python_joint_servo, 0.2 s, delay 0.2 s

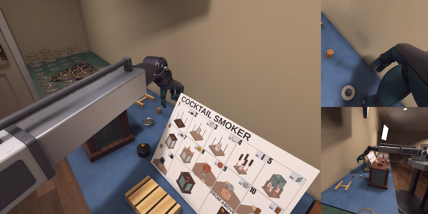R joints -6 91 291 -4 -54 8, 928 102 1018, 0 1 -100, 100 0 0, 58, tips 15 11 122, 24 85 123, 6 84 123, -8 31 78, -18 32 70. Torso joints 706. Base. Camera 366 -294 1457, 65 52 -56, 61 -79 -2
arm.servo_j([-0.111, 1.587, 0.291, -0.076, -0.946, 0.139])
arm.gripper.move(0.058)
arm.move_thumb(0.015, 0.011, 0.122)
arm.move_index(0.024, 0.085, 0.123)
arm.move_middle(0.006, 0.084, 0.123)
arm.move_ring(-0.008, 0.031, 0.078)
arm.move_little(-0.018, 0.032, 0.070)
torso.move(0.706)
base.move(0.000, 0.000, 0.000)

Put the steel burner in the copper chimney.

arm.servo_j([-0.109, 1.490, 0.294, -0.084, -0.845, 0.148])
arm.move_index(0.024, 0.085, 0.124)
arm.move_middle(0.005, 0.084, 0.123)
